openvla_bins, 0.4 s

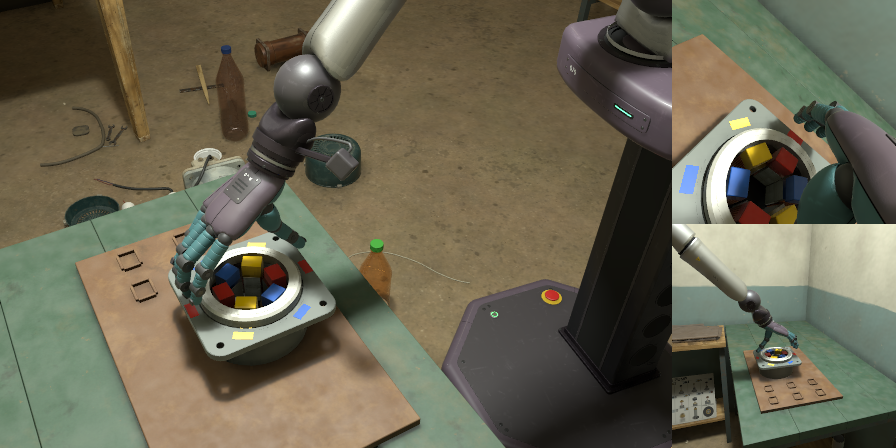R -108 60 885, 3 77 63, -79 40 -46, 96, tips 15 -30 113, 21 123 113, 4 124 114, -13 124 110, -29 118 91. Camera 736, 0 -75 -66

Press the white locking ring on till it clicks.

129 129 127 134 124 132 255 128 138 134 128 114 137 128 116 136 128 116 136 128 116 139
